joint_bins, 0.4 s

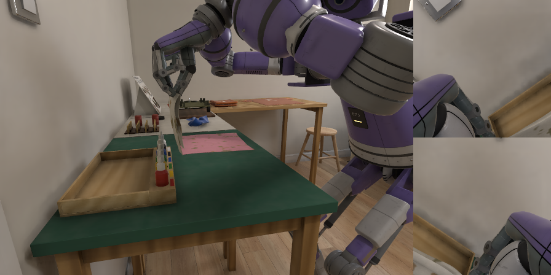R joints 123 40 -69 109 52 -94 66, 598 -130 228, 16 -2 -99, 98 -11 16, 0, tips 16 27 123, 22 42 123, 6 41 123, -10 43 56. L joints 114 27 -56 100 45 -95 51, 618 59 229, 15 -1 -99, -98 10 -15, 0, tips 16 -29 123, 22 -43 123, 5 -42 122, -10 -43 56. Torso joints 308. Base. Camera 677 544 259, -26 -93 -26, -96 28 -3

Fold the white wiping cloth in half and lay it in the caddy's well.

126 122 119 104 97 159 121 1 128 128 128 128 128 128 128 128 128 128 128 128 125 121 124 102 101 166 118 1 128 128 128 128 128 128 128 128 128 128 128 128 129 128 128 128
